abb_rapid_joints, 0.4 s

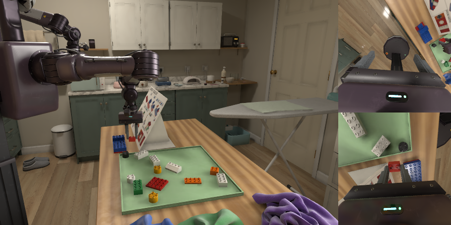R joints 96 68 -111 122 -76 -6 108, 374 -281 91, 0 -1 -100, -58 82 -1, 30. L joints 163 19 -128 119 -48 56 -173, 370 66 370, 0 0 -100, 0 -100 0, 110. Torso joints 739. Base. Camera -440 -956 497, 84 48 -27, 49 -87 -1
T_ROB_R: MoveAbsJ [96.0,67.8,-110.5,121.9,-76.2,-6.4,107.9], vmax, fine, tool0;
T_ROB_R: g_MoveTo 30.5;
T_ROB_L: MoveAbsJ [163.0,19.0,-127.9,118.7,-48.3,55.5,-172.6], vmax, fine, tool0;
T_ROB_L: g_MoveTo 110.0;
Set_torso [739.4];
Set_base [0.0,0.0,0.0];

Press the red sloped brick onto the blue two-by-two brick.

T_ROB_R: MoveAbsJ [97.3,46.9,-111.8,117.0,-73.1,-3.2,118.4], vmax, fine, tool0;
T_ROB_R: g_MoveTo 21.5;
T_ROB_L: MoveAbsJ [163.1,19.0,-127.8,118.8,-48.4,55.6,-172.5], vmax, fine, tool0;
Set_base [-0.1,0.0,0.0];
